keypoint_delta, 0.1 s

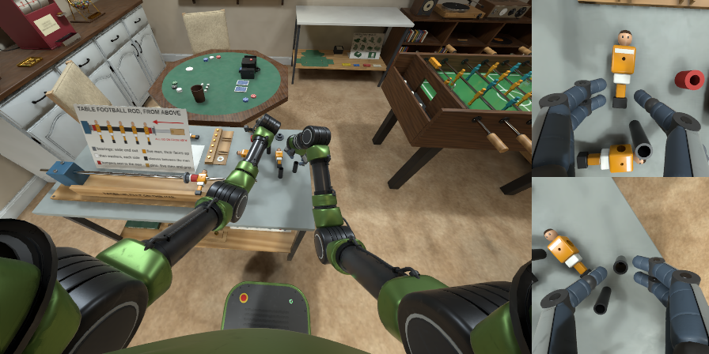R 141 666 563, 14 97 21, 83 0 -56, 33, tips 0 -26 145, 12 24 146, -12 24 146. L -56 701 660, -34 94 5, 14 0 99, 35, tips 0 26 145, 12 -26 147, -12 -26 146. Base. Camera 1543, 0 82 57, 100 0 0

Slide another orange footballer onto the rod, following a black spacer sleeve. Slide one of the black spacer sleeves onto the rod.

R499524501496501502504501498t500501500i500500500m500499500 L500521500500499495501499504i500500500m500500500 B500500500
